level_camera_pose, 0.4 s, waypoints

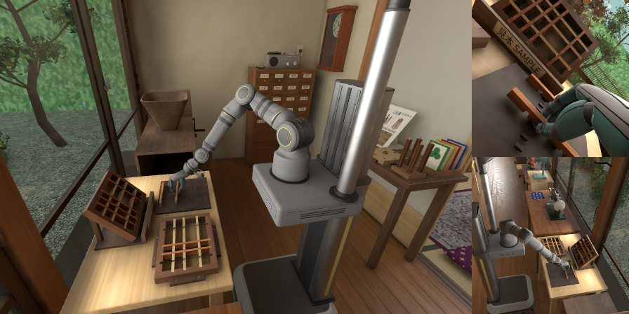R -258 617 856, -14 99 -2, -97 -14 -19, 7, tips 13 29 105, 18 48 105, 4 48 105. Base. Camera 649, 1 45 89, 100 -2 0
R435654464486599498403486481007t500500500i500500500m500500500 B500500500

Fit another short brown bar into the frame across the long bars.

R435648464486599498403486481004t500501500i500499500m500499500
